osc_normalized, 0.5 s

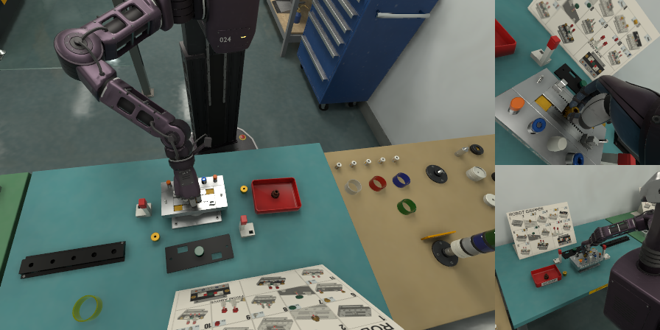R 533 -262 83, 0 0 -100, 100 -7 0, 8, tips 12 29 104, 19 48 105, 5 50 105, -9 36 47, -18 35 43. Base. Camera 831 -291 749, -45 28 -85, 37 92 10

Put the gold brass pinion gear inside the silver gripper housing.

[-0.002, 0.006, -0.024, 0.000, 0.000, 0.000, 1.00, -0.002, -0.037, 0.015, -0.002, 0.014, 0.004, 0.001, 0.023, 0.013, 0.000, 0.000, 0.000, 0.000, 0.000, 0.000, 0.000, 0.000, 0.000]
